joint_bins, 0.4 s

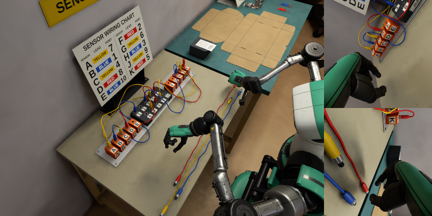R joints 144 63 -128 135 -134 98 -128, 486 -328 894, -1 -73 -68, 100 -1 0, 11, tips 15 28 124, 15 65 125, 7 44 74, -10 40 66, -21 39 60. L joints 140 56 -109 118 60 -95 53, 554 278 973, 3 51 -86, -99 -9 -8, 11, tips 15 -29 124, 15 -65 125, 7 -44 74, -10 -41 66, -21 -39 60. Torso joints 130. Base. Camera 346 692 1805, 33 -53 -78, -84 -55 2

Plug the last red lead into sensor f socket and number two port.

129 128 128 128 129 128 127 29 128 128 128 128 128 128 128 128 128 128 128 128 128 128 128 131 151 98 173 97 115 121 30 128 128 128 128 128 128 128 128 128 128 128 128 128 128 128 127 128 128 128
